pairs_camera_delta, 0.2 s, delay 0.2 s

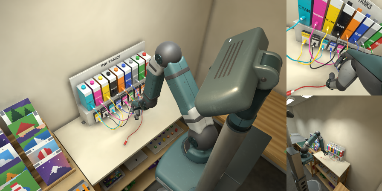R -53 118 1365, -18 78 60, -31 -62 72, 14, tips 18 26 107, 17 67 108, 7 44 74. Base. Camera 1197, 1 -68 -74

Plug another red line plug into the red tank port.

position x=-22 y=+57 z=-11 rotation rx=+5.2 ry=-8.1 rz=-13.2 grip=-1 thumb thumb_x=+0 thumb_y=+0 thumb_z=+0 index index_x=+0 index_y=+0 index_z=+0 middle middle_x=+0 middle_y=+0 middle_z=-1 | base forward=+0 left=+0 turn_left=+0.0
